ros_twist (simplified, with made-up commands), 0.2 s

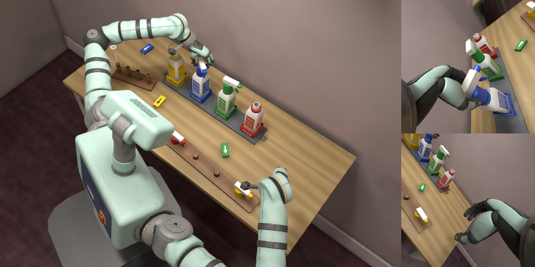R 429 -257 307, 0 0 -100, 87 50 0, 40, tips 12 13 105, 20 65 106, 6 66 105. L 531 330 209, 0 0 -100, -76 65 -1, 33, tips 13 -15 105, 20 -60 105, 5 -61 105. Base. Camera -6 -550 1385, 27 44 -85, 86 -51 0

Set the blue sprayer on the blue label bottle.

right_twist: {linear: {x: 0.002, y: 0.001, z: 0.000}, angular: {x: 0.00, y: 0.00, z: 0.00}}
right_gripper: {position: 0.041}
right_thumb: {thumb_x: 0.000, thumb_y: 0.000, thumb_z: 0.000}
right_index: {index_x: 0.000, index_y: 0.000, index_z: 0.000}
right_middle: {middle_x: 0.000, middle_y: 0.000, middle_z: 0.000}
left_twist: {linear: {x: -0.004, y: 0.004, z: 0.049}, angular: {x: -0.28, y: -0.31, z: 0.01}}
left_gripper: {position: 0.044}
left_thumb: {thumb_x: 0.000, thumb_y: 0.024, thumb_z: 0.000}
left_index: {index_x: 0.000, index_y: -0.028, index_z: 0.000}
left_middle: {middle_x: 0.000, middle_y: -0.028, middle_z: 0.000}
cmd_vel: {linear: {x: 0.000, y: 0.000}, angular: {z: 0.00}}
